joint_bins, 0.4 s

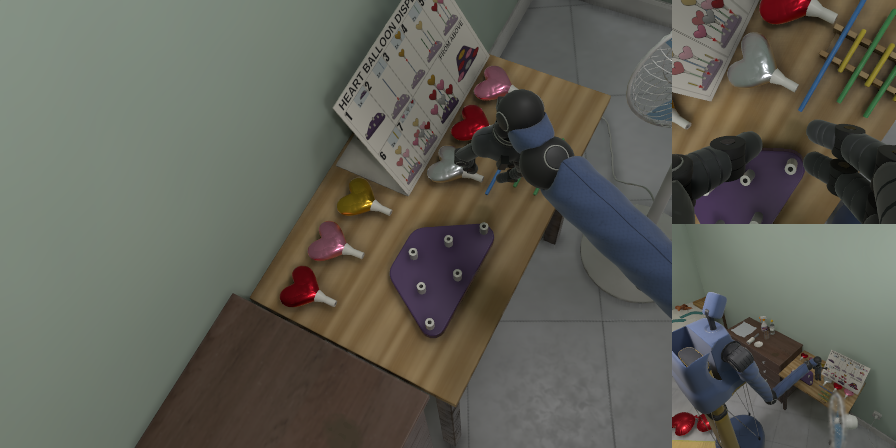R joints 13 6 12 100 18 -101 122, 771 -450 170, 23 -4 -97, -86 -47 -18, 36, tips 0 -30 176, 15 29 178, -15 29 178. Torso joints 923. Base. Camera 434 237 1526, 35 -29 -89, -83 -54 -16

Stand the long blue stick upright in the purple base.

140 137 127 89 146 126 154 13 128 139 125 128 119 126 128 119 126 128 128 128 128
